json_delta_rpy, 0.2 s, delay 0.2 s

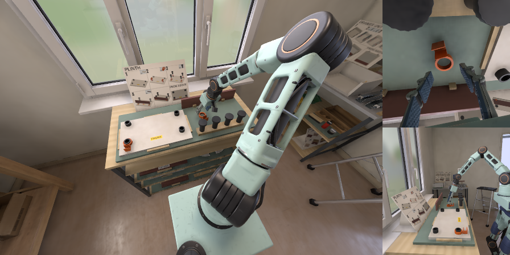R 556 -145 77, 36 8 -93, -21 98 0, 66. Base. Head -17 52. Camera -8 113 676, 59 -18 -79, -30 -95 0

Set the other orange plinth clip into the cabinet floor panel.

{"arm": {"position": {"x": 0.0, "y": 0.1, "z": -7.9}}}
